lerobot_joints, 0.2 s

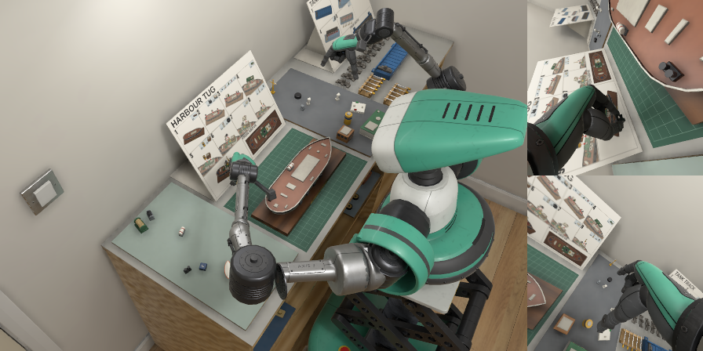R joints 64 73 -11 117 77 -101 30, 468 -347 258, 1 1 -100, 100 -1 1, 72, tips 15 -12 123, 15 105 124, 6 44 74, -9 40 66, -21 39 60. L joints 114 48 -107 107 84 -36 -29, 583 80 64, 49 11 -87, -14 99 4, 4, tips 15 -33 124, 16 -58 125, 7 -45 63, -10 -42 56, -22 -42 51. Torso joints 174. Base. Camera 26 771 1155, 35 -53 -77, -84 -55 0
{"right_j1.pos": 63.5, "right_j2.pos": 72.7, "right_j3.pos": -10.7, "right_j4.pos": 117.5, "right_j5.pos": 76.7, "right_j6.pos": -100.6, "right_j7.pos": 30.4, "right_grip.pos": 75, "right_thumb_x.pos": 15.1, "right_thumb_y.pos": -12.3, "right_thumb_z.pos": 123.0, "right_index_x.pos": 15.1, "right_index_y.pos": 105.5, "right_index_z.pos": 123.6, "right_middle_x.pos": 6.3, "right_middle_y.pos": 43.9, "right_middle_z.pos": 74.3, "right_ring_x.pos": -9.5, "right_ring_y.pos": 40.4, "right_ring_z.pos": 66.4, "right_little_x.pos": -21.2, "right_little_y.pos": 39.3, "right_little_z.pos": 59.6, "left_j1.pos": 114.2, "left_j2.pos": 48.0, "left_j3.pos": -107.4, "left_j4.pos": 106.6, "left_j5.pos": 83.6, "left_j6.pos": -36.4, "left_j7.pos": -29.1, "left_grip.pos": 4, "left_thumb_x.pos": 14.7, "left_thumb_y.pos": -33.3, "left_thumb_z.pos": 124.2, "left_index_x.pos": 15.7, "left_index_y.pos": -58.5, "left_index_z.pos": 125.2, "left_middle_x.pos": 6.6, "left_middle_y.pos": -45.4, "left_middle_z.pos": 62.8, "left_ring_x.pos": -10.0, "left_ring_y.pos": -42.3, "left_ring_z.pos": 56.2, "left_little_x.pos": -21.8, "left_little_y.pos": -41.8, "left_little_z.pos": 50.9, "t1.pos": 174.5, "forward.pos": 0.0, "left.pos": 0.0, "turn_left.pos": 0.0}

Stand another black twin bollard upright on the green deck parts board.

{"right_j1.pos": 63.4, "right_j2.pos": 72.8, "right_j3.pos": -10.6, "right_j4.pos": 117.4, "right_j5.pos": 76.7, "right_j6.pos": -100.6, "right_j7.pos": 30.3, "right_grip.pos": 75, "right_thumb_x.pos": 14.9, "right_thumb_y.pos": -12.0, "right_thumb_z.pos": 123.1, "right_index_x.pos": 15.4, "right_index_y.pos": 105.7, "right_index_z.pos": 124.2, "right_middle_x.pos": 6.3, "right_middle_y.pos": 43.7, "right_middle_z.pos": 74.8, "right_ring_x.pos": -9.6, "right_ring_y.pos": 40.0, "right_ring_z.pos": 66.8, "right_little_x.pos": -20.9, "right_little_y.pos": 38.9, "right_little_z.pos": 59.8, "left_j1.pos": 111.0, "left_j2.pos": 56.4, "left_j3.pos": -102.4, "left_j4.pos": 105.5, "left_j5.pos": 104.9, "left_j6.pos": -41.2, "left_j7.pos": -62.0, "left_grip.pos": 0, "left_thumb_x.pos": 16.5, "left_thumb_y.pos": -47.2, "left_thumb_z.pos": 120.0, "left_index_x.pos": 17.8, "left_index_y.pos": -44.6, "left_index_z.pos": 120.2, "left_middle_x.pos": 6.6, "left_middle_y.pos": -45.4, "left_middle_z.pos": 62.7, "left_ring_x.pos": -10.5, "left_ring_y.pos": -41.7, "left_ring_z.pos": 56.7, "left_little_x.pos": -21.4, "left_little_y.pos": -41.8, "left_little_z.pos": 50.8, "t1.pos": 174.4, "forward.pos": 0.0, "left.pos": 0.1, "turn_left.pos": 0.0}
